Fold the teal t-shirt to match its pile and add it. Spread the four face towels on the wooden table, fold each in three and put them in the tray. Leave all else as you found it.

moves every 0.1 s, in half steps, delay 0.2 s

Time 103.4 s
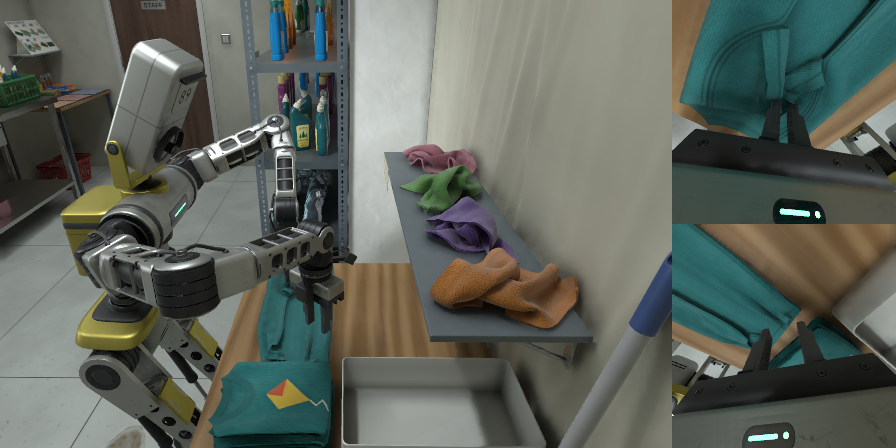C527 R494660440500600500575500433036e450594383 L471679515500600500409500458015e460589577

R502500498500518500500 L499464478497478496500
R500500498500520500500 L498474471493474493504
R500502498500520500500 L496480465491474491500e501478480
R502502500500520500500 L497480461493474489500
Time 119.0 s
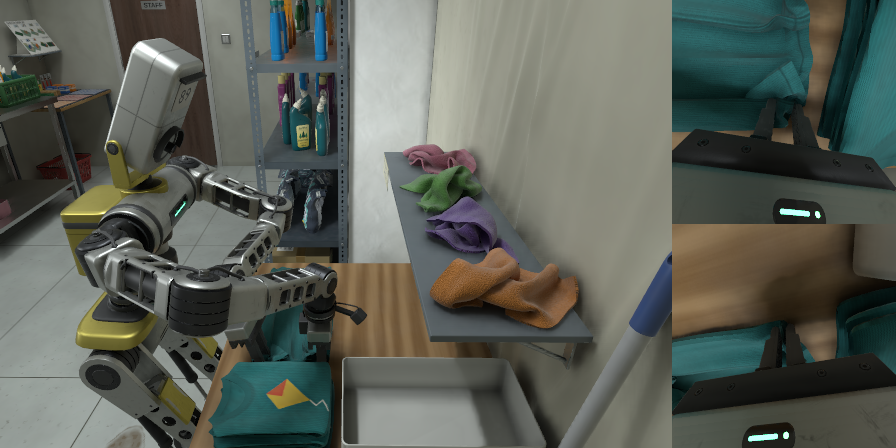C527 R495683440500600505498505400007e454603384 L463683439528596495484500401023e464627512

L501502504500498500495
hold
L499500504500500502493
L499500504500500502493
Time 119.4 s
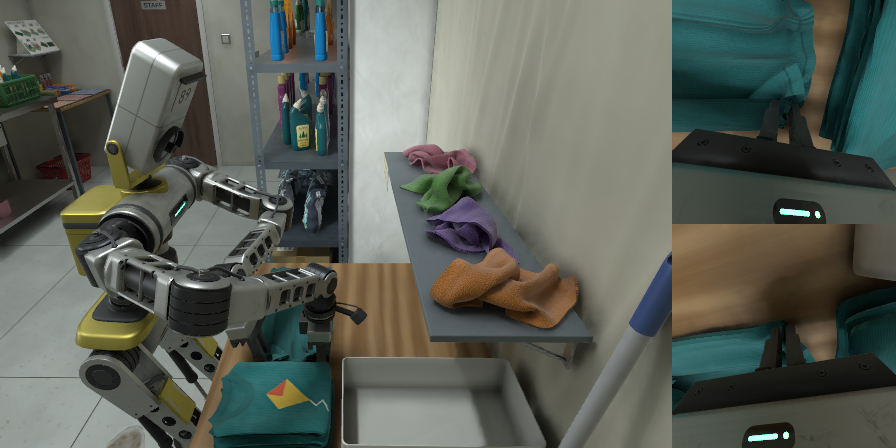C527 R495683440500600505498505400007e454603384 L463683440528596496484500401014e464627513

L501502504500500500500
hold
hold
hold
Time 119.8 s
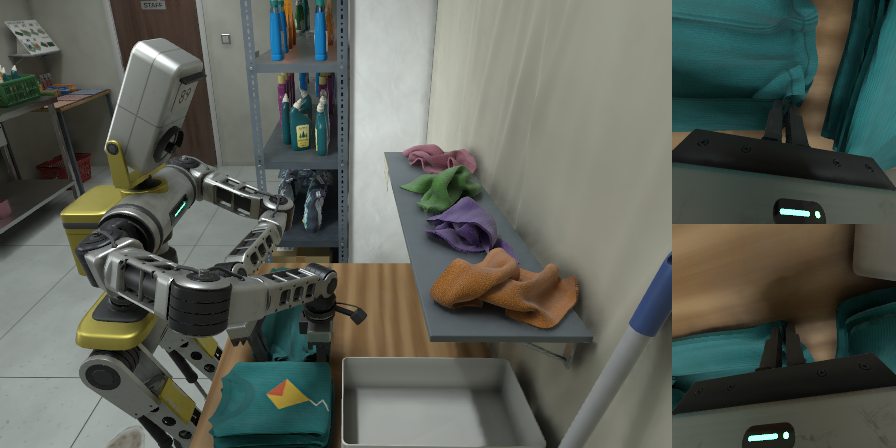C527 R495683440500600505498505400007e454603384 L463683441527596495484500401007e465627514

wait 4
R499492508 L499492508
R500482516500500502500e508486513 L498480516498498500500
R501472524498500502500 L499470522494496499500
R503464527496500501500 L498464528494496499500
R502458533496498503500 L498458534494496499500
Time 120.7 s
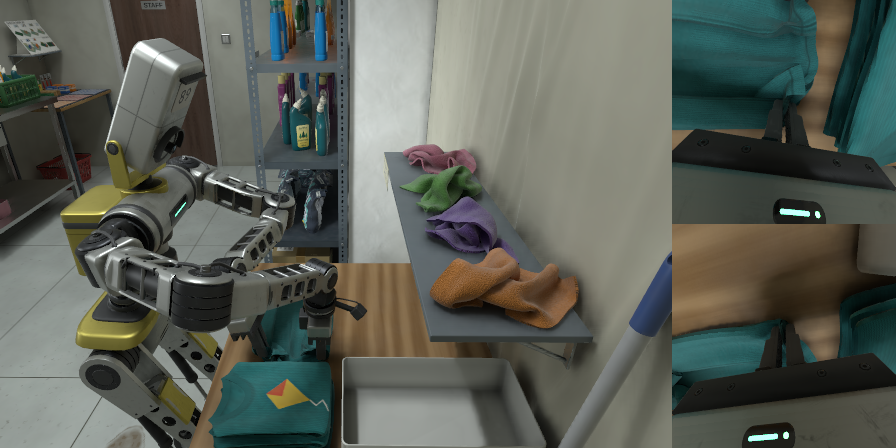C527 R495682442499600505498505400007e454602385 L463681443527596495485499401007e466626515

R501456536 L497454536494494499500
R501456538496500503500 L497454540494494499500
R501456538 L495456540492494499500
R501456540498500502500 L497456542490494501500
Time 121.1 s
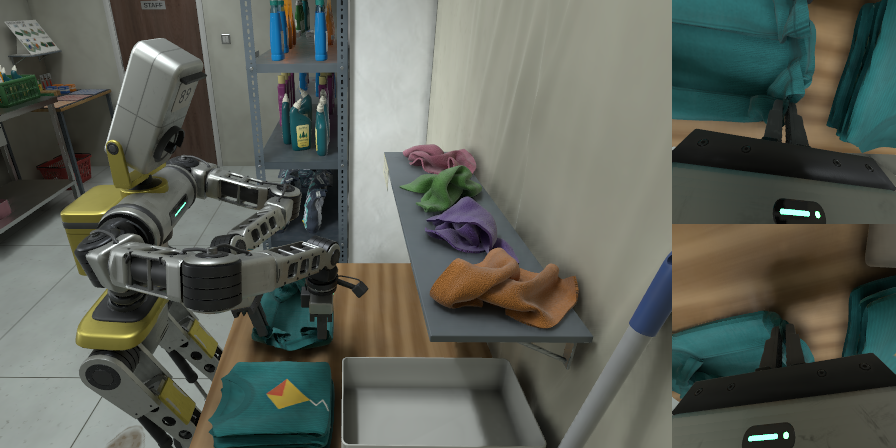C527 R495673449498600502498502400007e457597391 L463672450528595491488495401007e469623523

R500456542 L497458542490496501500
R500458542500500502500 L497458542490496501500
R500458542 L497458542490494501500
R500460544500500502500 L498460544490494503500
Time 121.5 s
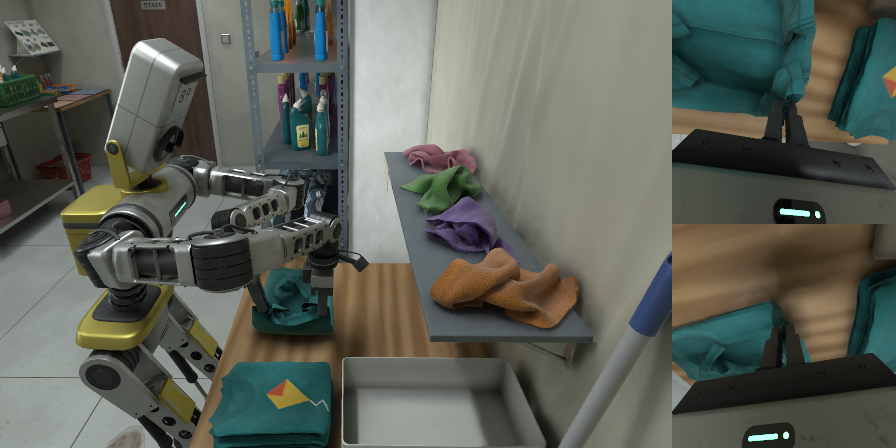C527 R496662459496600500498500400007e460593398 L462661460529594485493486401007e471620533

R500460546 L498462546490496503500e502470561
R500464548 L498464548488496502500e499468568
R500466548 L498466548487498504500e493490568
R500466548496500501500e507476551 L497468550485500506500e488506575
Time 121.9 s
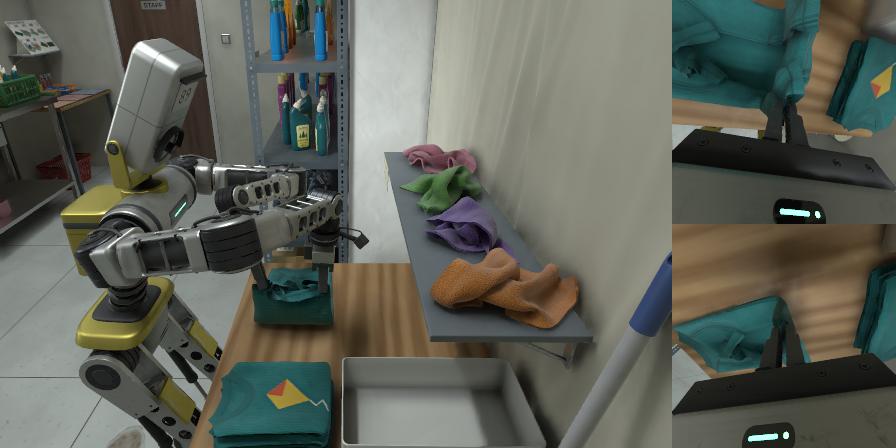C527 R496654469495600500498500400007e463589405 L461652470529593478497478403006e472617546

R499466552 L497470552485502508500
R501470555494500499500 L497474554483502508500
R501480553 L497480552483502510500
R499492552496500497500 L497492550485504510500
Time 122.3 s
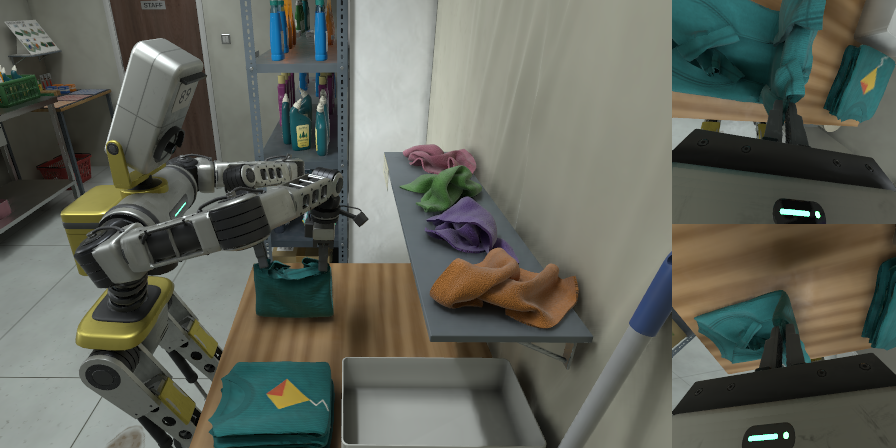C527 R496647478494600498498498400007e464585416 L461646479525592469498468405006e470616562

R499506550 L498506548487504508500e454540577
R500524548499500496500 L498524546487504508500
R500538546501500494500 L500538546487504510500
R498544546501500494500 L498544544487506510500
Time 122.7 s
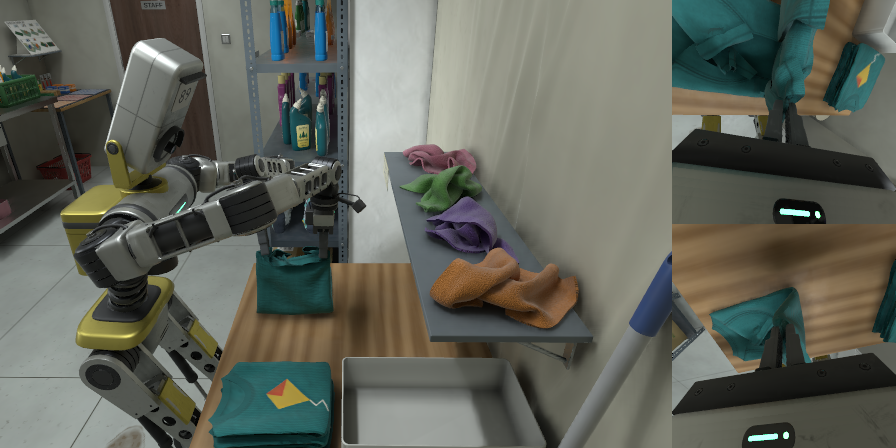C527 R496645491496600495498495400007e466584428 L460645492517588456498456410006e461622580

R498544544501500496500 L498544544487506508500
R500544544498500498500 L498544544491504505500
R500544542 L500544542496502503500
R499544540 L500544542497500504500
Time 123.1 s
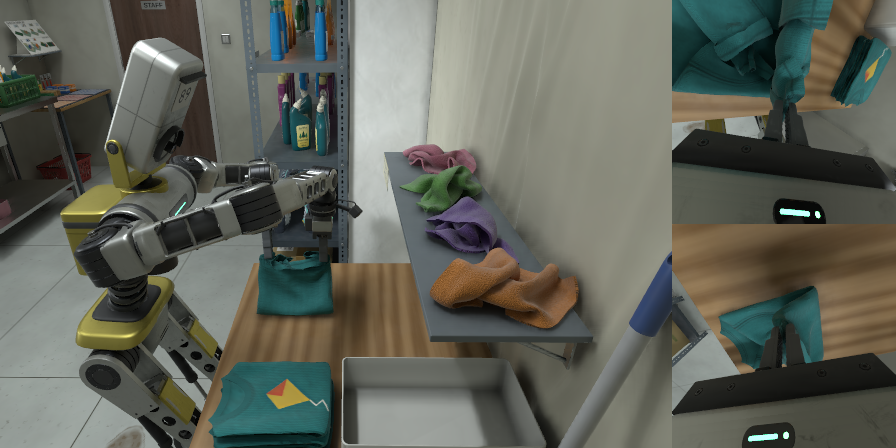C527 R495654500499600495498495400007e467588437 L460653500510585448498448415006e445630597

R499542540 L501544540497500504500
R501540536 L499542536
R500538530498500498500 L500538532498502502500
R501530524 L501530526
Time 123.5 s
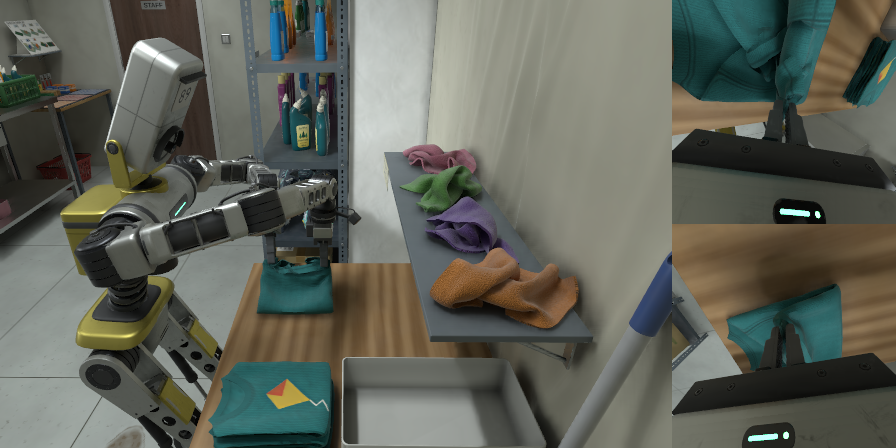C527 R495663509499600494498494400007e467594447 L460663510507583445499445416006e431630606

R499522520 L499524520
R501512510 L501514510
hold
hold
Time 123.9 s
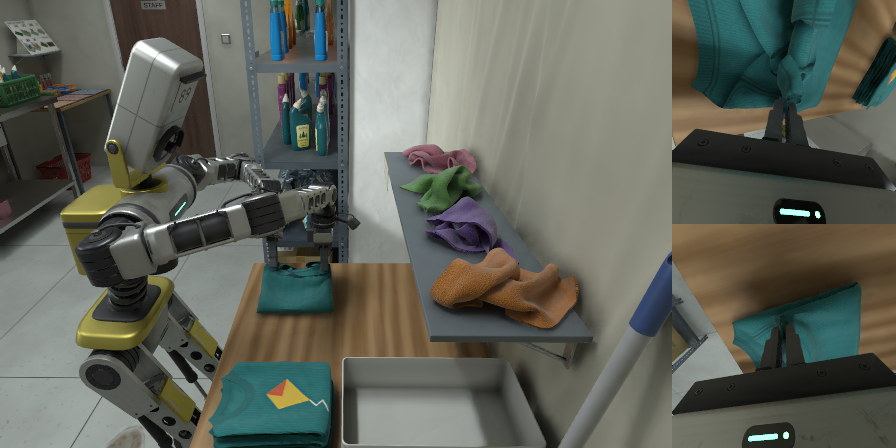C527 R495670515500600493498493400007e466599454 L460670516506583444498444417006e423628610

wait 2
R499502504 L499500504498500500500
R499504510502500500500 L501504510496500499500
R498508516504500501500 L500506516494500499500
R499510520506500501500 L500508518494498499500
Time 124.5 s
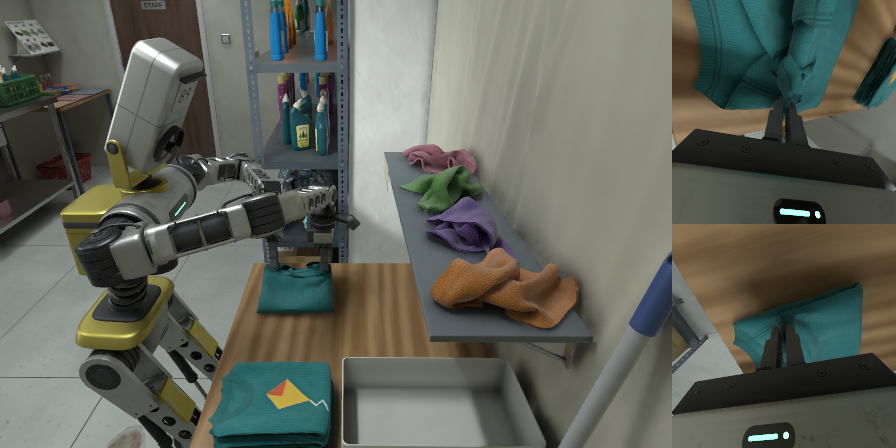C527 R495670515500600494498494400007e466600454 L460670516506583444498444417006e422628610

R499510522508500501500 L501510520494498499500
R499512524508498499500 L501512524492500499500
R499514524 L501514524
R497514522502500500500 L499516524
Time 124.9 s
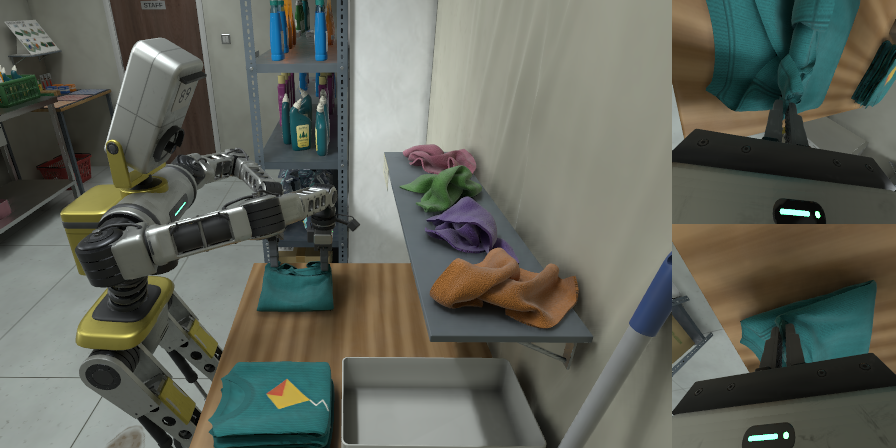C527 R495672519500600498498498400007e466602456 L460672520507580441499441420006e417625613

R499514520 L499516522
R500514516 L499514520
R498512514 L500512516
R501510510 L501508510
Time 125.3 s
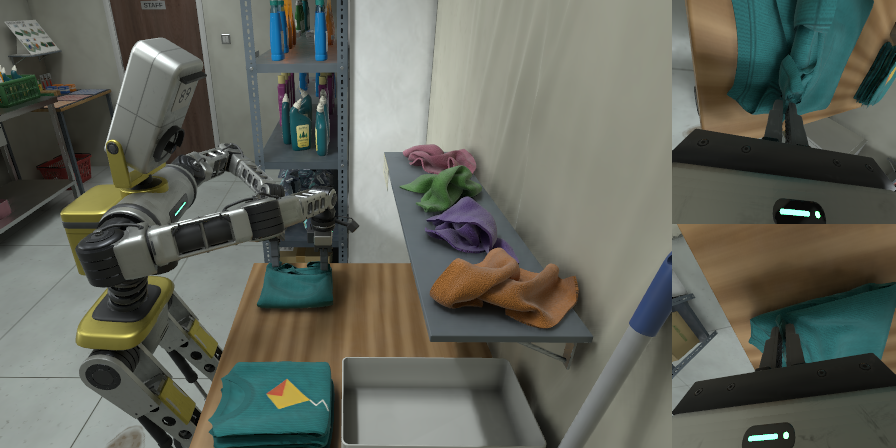C527 R495675524500600500498500400007e465605460 L460675525507579439498439421006e412621615

hold
L500502502
hold
hold
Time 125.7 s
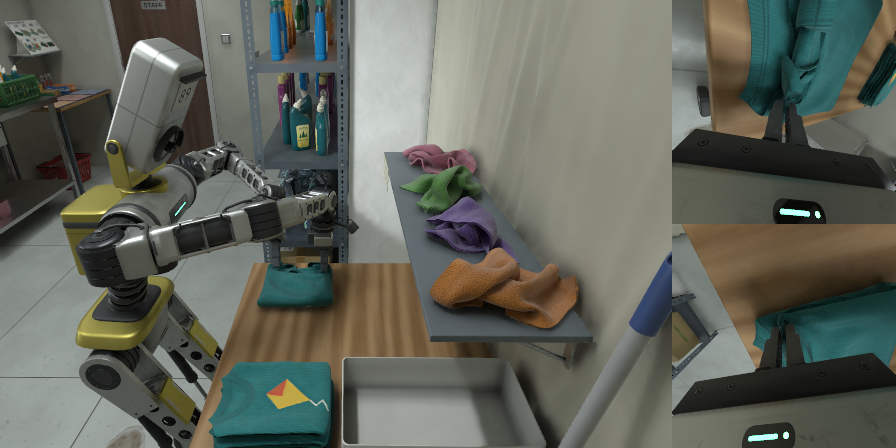C527 R495677526500600500498500400007e463607463 L460677527507579439498439421006e410620615

hold
hold
hold
hold
hold
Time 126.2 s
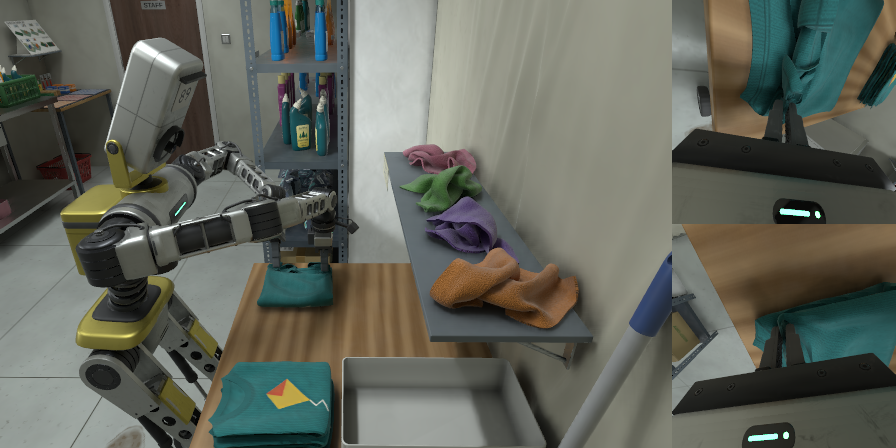C527 R495677526500600500498500400007e464607463 L460677527507579439498439421006e410620615

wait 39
R500500500500500500513 L500500500500500500514
hold
hold
hold
hold
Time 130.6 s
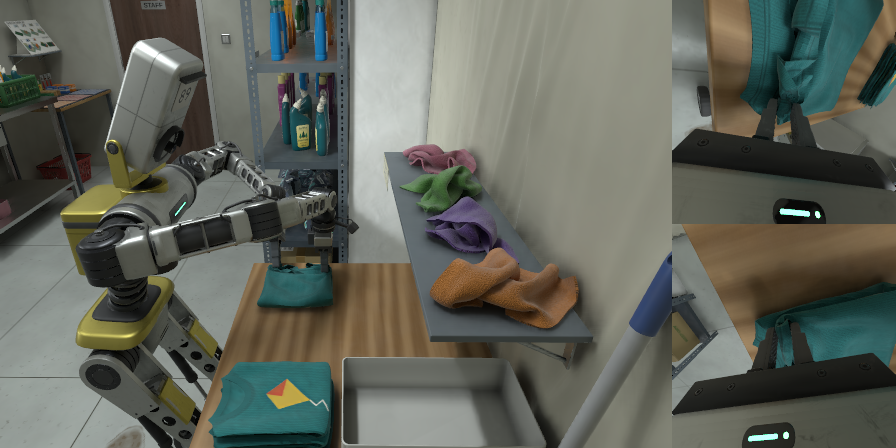C527 R495677526500600500498500400020e464607463 L460677527507579439498439421020e410620615

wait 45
R500500502 L502500502
R499500506504500501500 L501500510
R498500512508500501500 L500498518
R500500514510500499500 L501498524
R500500518512500500500 L501498526
R500502518514500500500 L500496518502498498500
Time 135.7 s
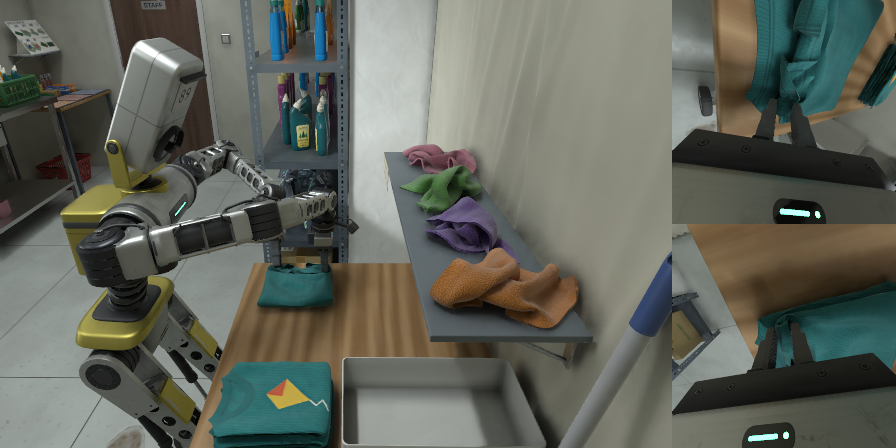C527 R495677527500600503498503400020e464607462 L460677529507579439498439421020e409618616

R500502516516500500500 L501492508506498497500
R500500512518500500500 L500486502510500497500
R501496510516500500500 L500482502512498498500
R499486504512500500500 L500476502512498498500
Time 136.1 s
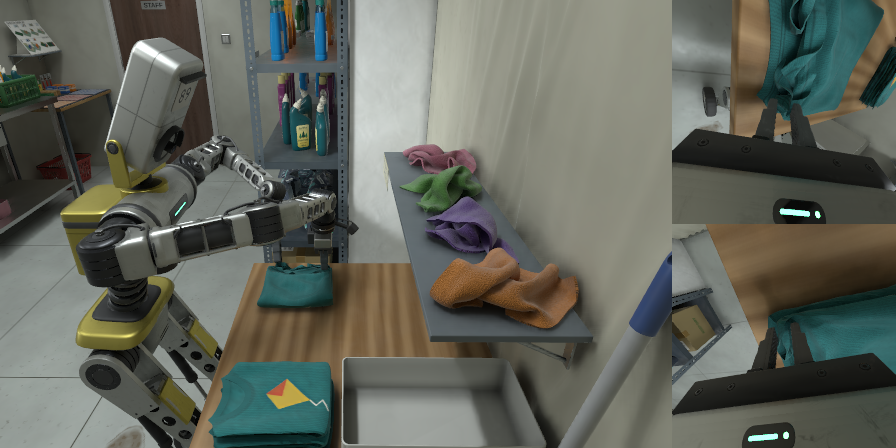C527 R495678531500599513498513401020e465608460 L460676533509580440498440420020e406615616

R500474500 L499472504510498497500
R501462496504500499500 L500470502510498497500
R499456496 L502472502510498497500
R501458496502500500500 L500476502
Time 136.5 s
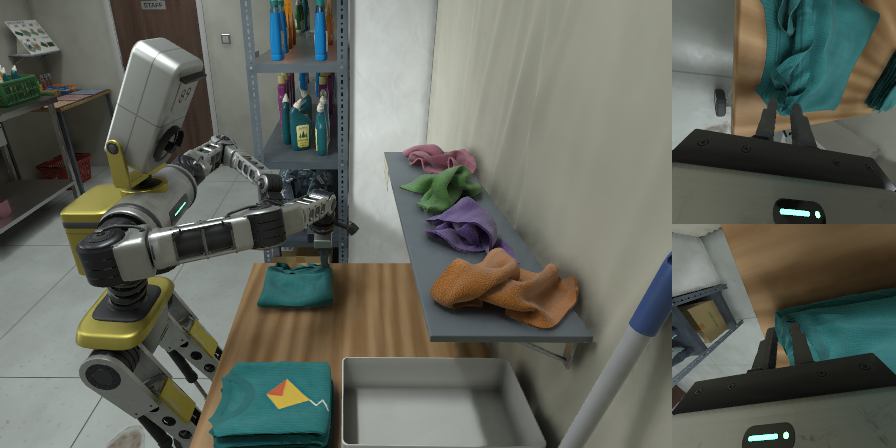C527 R495676532500598522498522402020e467607455 L460672534511584447498447415020e407614616

R499470496502500500500 L500482502504500499500
R500484498 L500490500
hold
R500500500 L500500500
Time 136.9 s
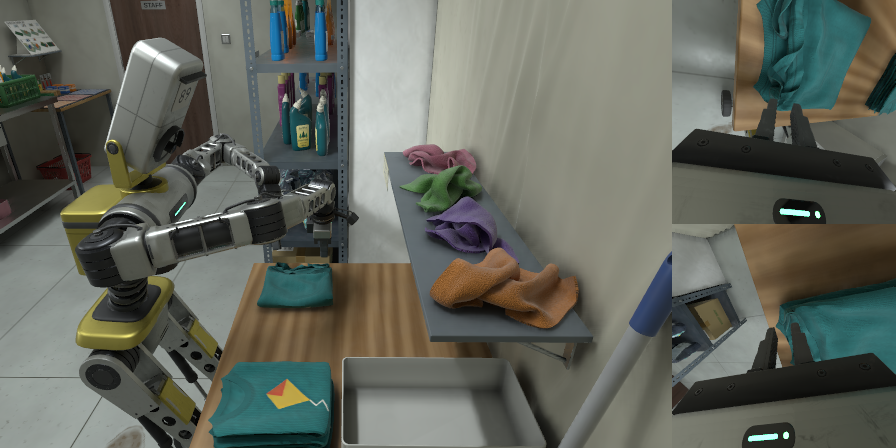C527 R495666531501597524498524403020e467602452 L460666535513587453498453412020e407614616

hold
hold
hold
R505496493502500500503 L505500493506500501503
R508492483504500501505 L510498485512500502506
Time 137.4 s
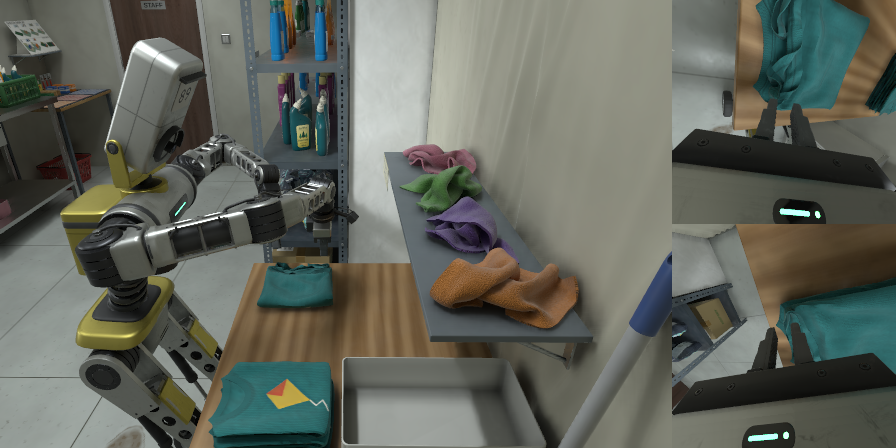C527 R495666531501597524498524403020e467601452 L460665534513587453498453412020e407614616

R512490471506500501500 L515496476516500502500
R513490465506500501503 L516496472520502503503
R513488459508500501500 L513496465524502503500
R512490455510500499500 L509496461528500504503
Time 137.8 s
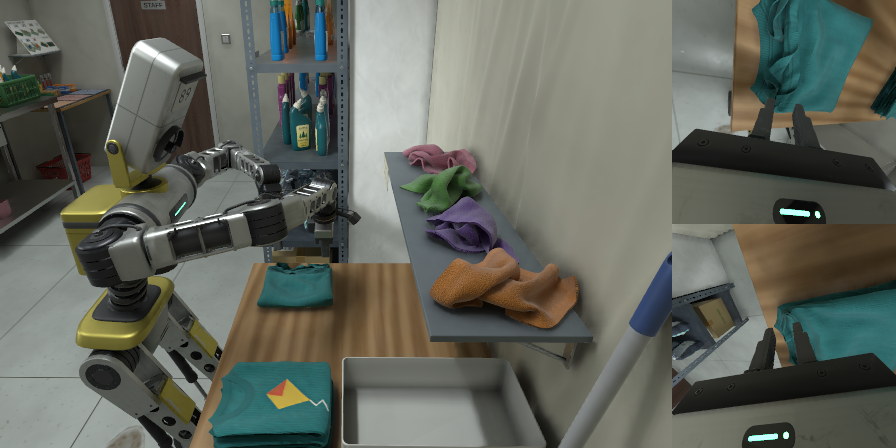C527 R496665529501597526498526403025e468601447 L462665532512590458498458409026e416621614

R508492453508500499500 L506496456528500500500
R506496452508500501506 L502496456529500498503
R502498454508500501500 L498496455527500497500e596502418
R500502452506500501500 L498496451527500495503e590486415
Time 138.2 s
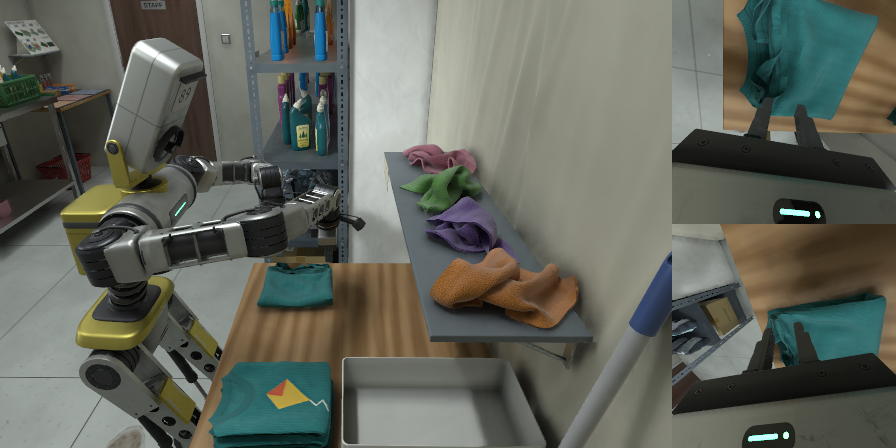C527 R499662518501595533498533405028e470600434 L464664523511597478498478403032e438631602

R498502451504500501500 L497496449527500495500e584466410
R499504449504500501506e493496447 L493496449527500495500e577450407
R497506449506500501500 L493498449527500495500e566440400
R496504451506500499500 L493498447527500495504e555436400
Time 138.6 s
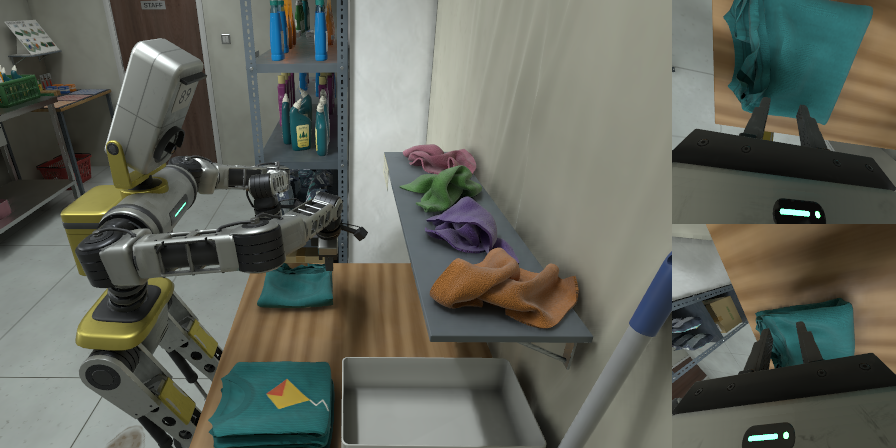C527 R499662508501593537498537407034e469601422 L464663513514599498498498400038e458628583

R494508453506500499500 L491502446527502495500e543434391
R492510453506500501503 L489504446527502493500e533436389
R492512453506500501500 L489508444525502493500e519438387
R492514455504500501500 L487514444525502495500e505444382
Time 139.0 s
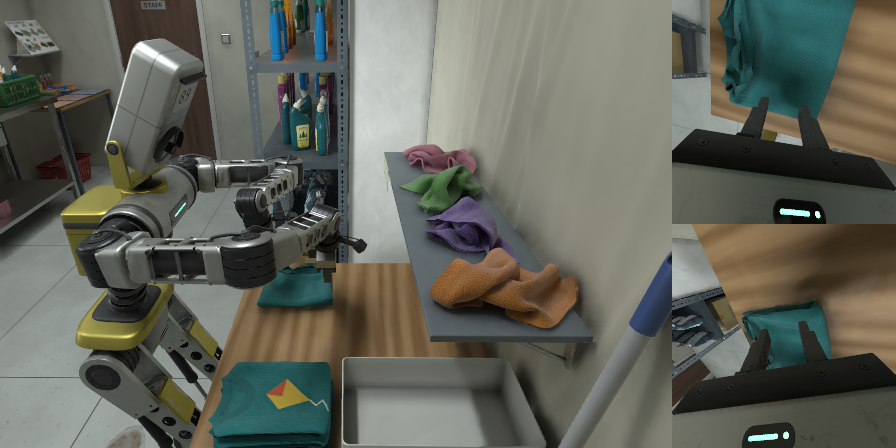C527 R498663497501591541498541409040e467601410 L462663501517597519498519402042e470615561

R491514459504500501500 L487514448523502495500e496454393
R493512463504500501500 L488514452521502495503e489466402
R496512469504500501500 L491512461517502496500e484472419
R497510477 L492510471513502496500e484474439
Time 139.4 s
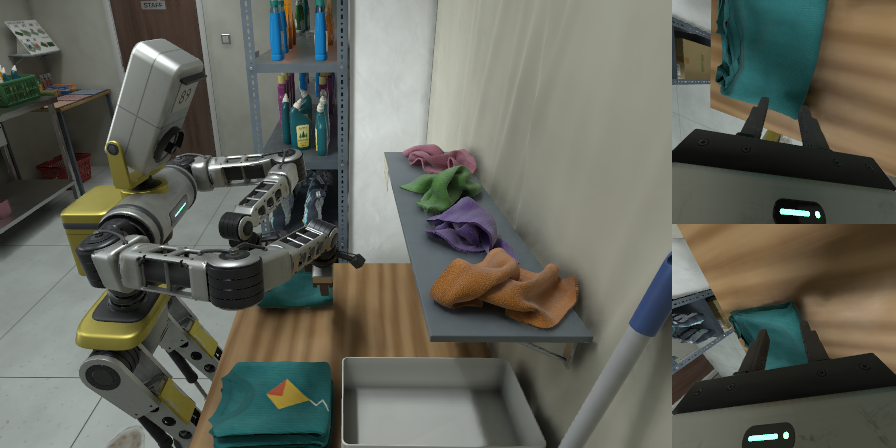C527 R496666488501590544498544410043e463603399 L460665491522591535498536407042e472603536

R497506490 L496506485e490486468
L499500496e497496492
L500500500e500500500
hold
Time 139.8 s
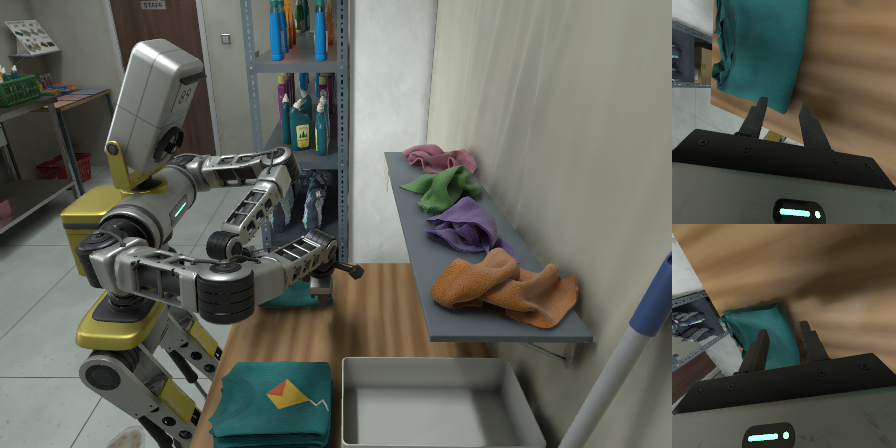C527 R495668482501588547498547412043e461605395 L458667483525585545498547412045e469598522

hold
R500500500
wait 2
R500504502 L500504502
R499508506 L502510502
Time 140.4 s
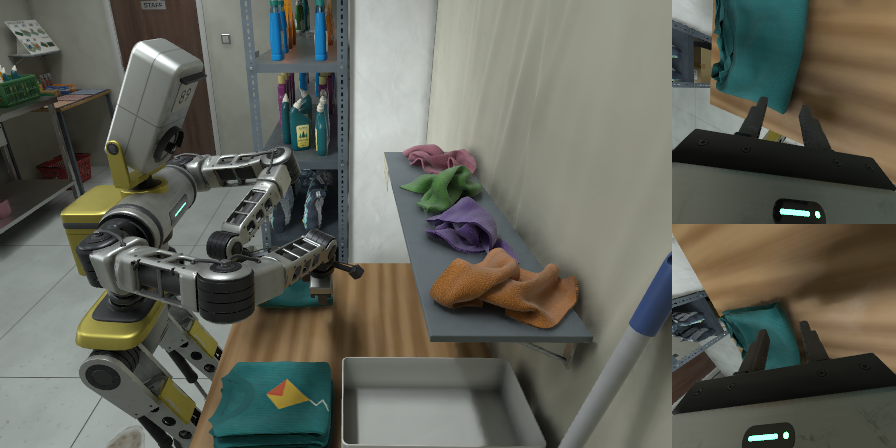C527 R495668482501589546498546411043e461605395 L458667483525586545498547412045e469598522

R499514508 L501514504
R501516510 L501518504
R500520512 L501520506
R500522512 L501522506
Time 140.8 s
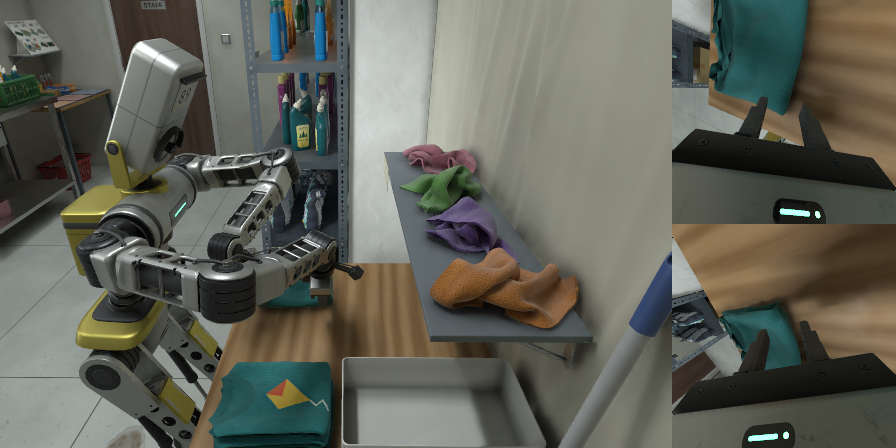C527 R495670483501589546498546411043e461606396 L458669484525586545498547412045e469599523

R501522510 L501524508
R499522510 L501524506
R499526510 L501524506
R501526508 L501524508
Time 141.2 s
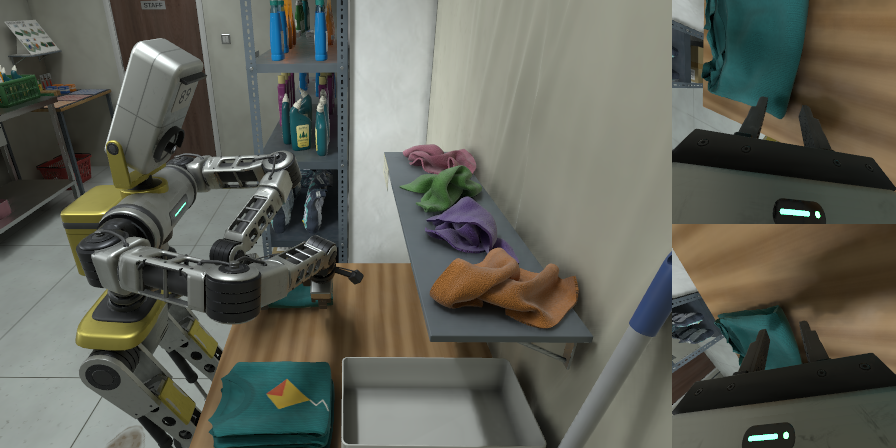C527 R495674486501589546498546411043e463608398 L458673485525586545498547412045e469601523

R501520508 L499520510
R501514510 L500512512
R500508516 L500506514
R499502520 L500502518
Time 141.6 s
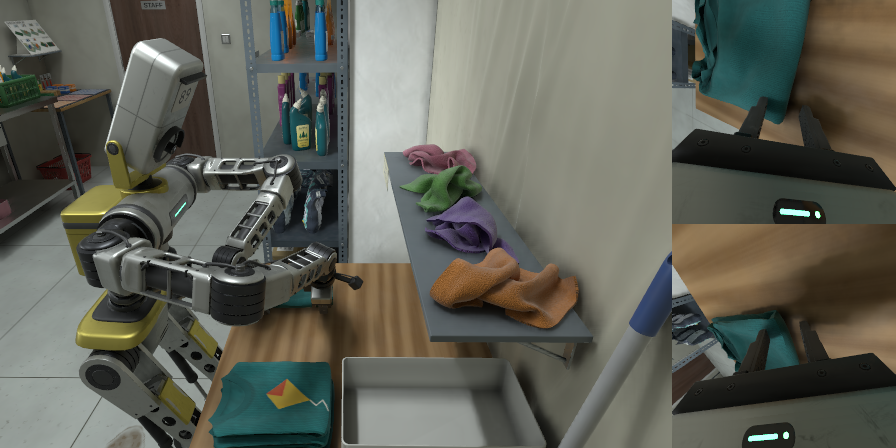C527 R495679488501589546498546411043e464611400 L458679487525586545498547412045e470604524

R500500518 L500502518
R500500514 L502500514
R501500508 L501500508
hold
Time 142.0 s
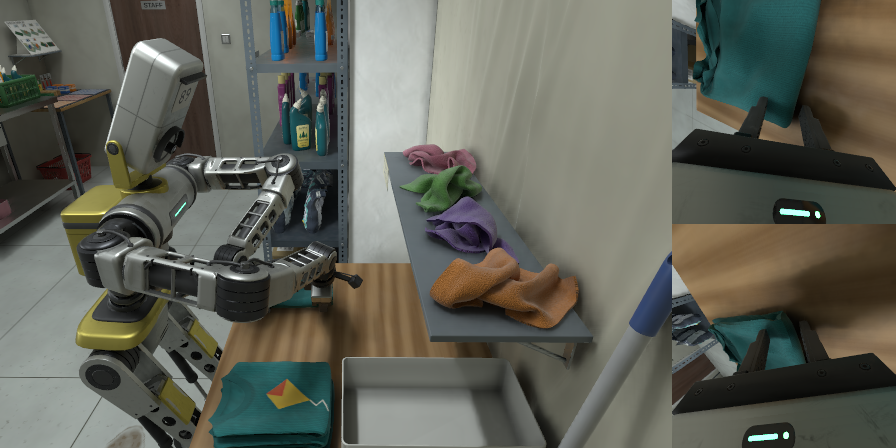C527 R495680491501589546498546411043e465611403 L458680490525586545498547412045e470603526

hold
hold
hold
hold
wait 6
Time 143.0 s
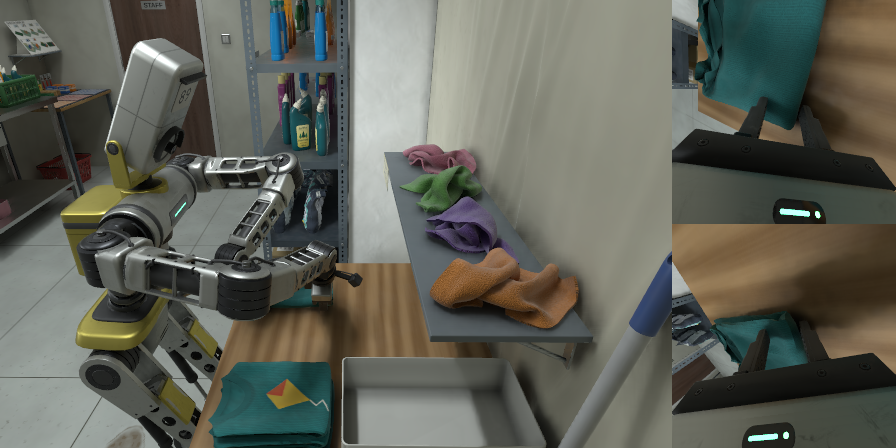C527 R495680492501589546498546411043e466611404 L458680491525586545498547412045e471603527

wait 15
R500500500502500500496 L500500500500500500495
hold
R500502500
hold
hold
hold
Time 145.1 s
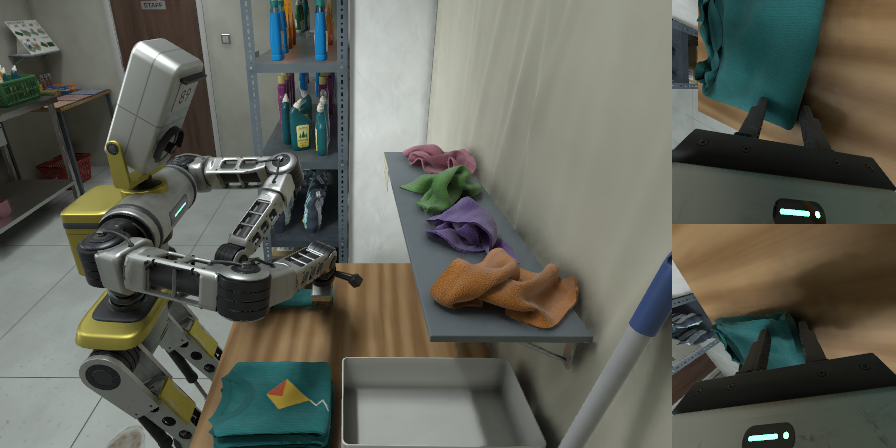C527 R495680492501588547498547412039e465612404 L458680491525586545498547412045e471603527

R500500500500500500495 L500500502500500500493
hold
L502502502
hold
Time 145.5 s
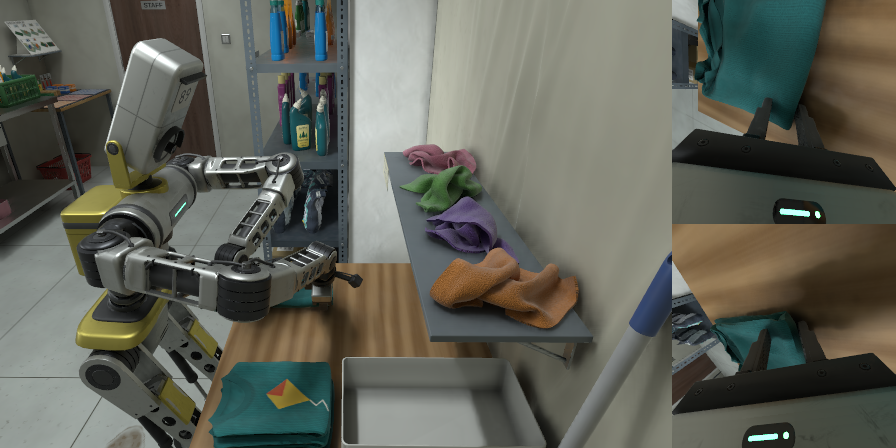C527 R495681492501588547498547412037e465612404 L458680492525586545498547412033e471603527

hold
R500500502500500500495 L500500500500500500496
R500502502
hold
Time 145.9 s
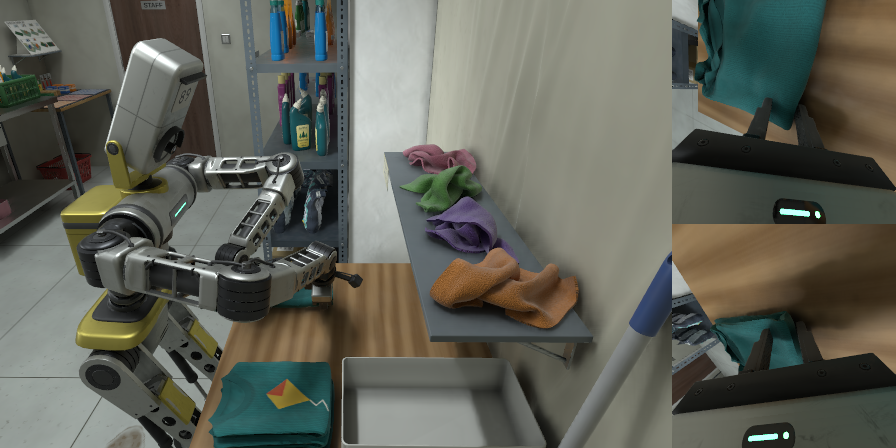C527 R495681492501588547498547412034e465612404 L459680492525586545498547412033e471603528

hold
R500500500500500500494 L500502500500500500495
hold
hold
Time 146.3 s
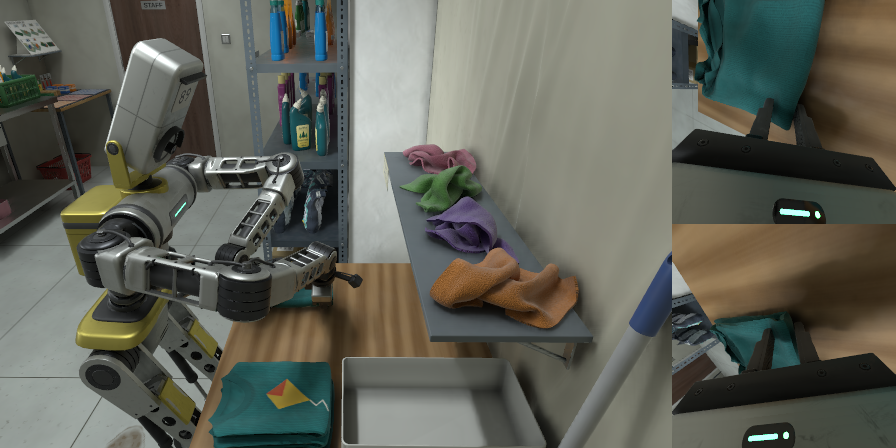C527 R495681493501588547498547412029e466612404 L459680492525586545498547412029e471603528

hold
R500500500500500500496 L500500500500500500495
R500502500 L500500502
R500502502500500500494 L500502502500500500494
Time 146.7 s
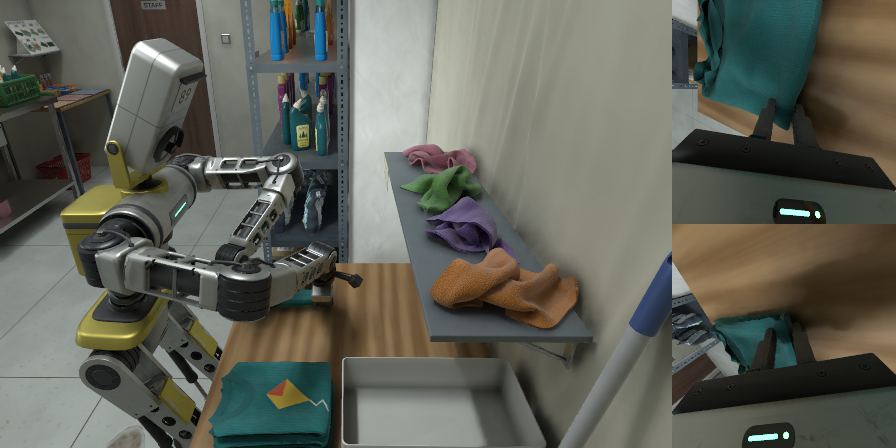C527 R495681493501588547498547412019e466612404 L459680492525586545498547412020e471603528

hold
R500502500500500500493 L500502502500500500493
R500502500500500500493 L500502502500500500493
R500502502 L500504502500500500495
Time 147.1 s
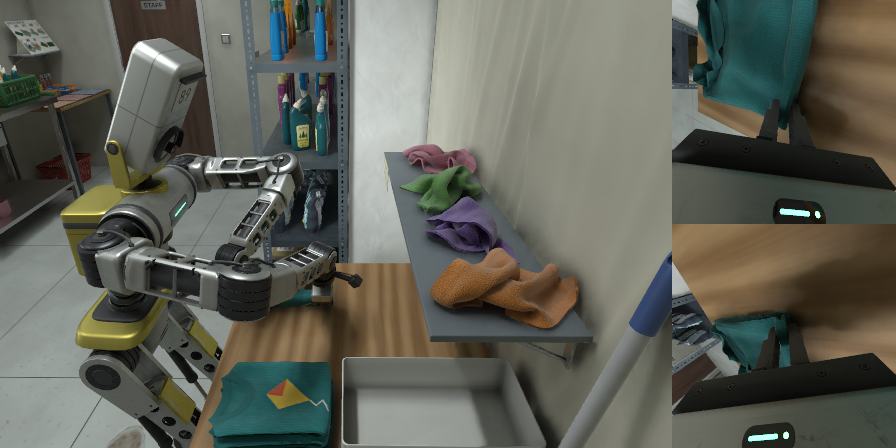C527 R495681493501588547498547412008e466612404 L459680492525586545498547412009e471603528

L500504502500500500495
hold
L500504500
hold
hold
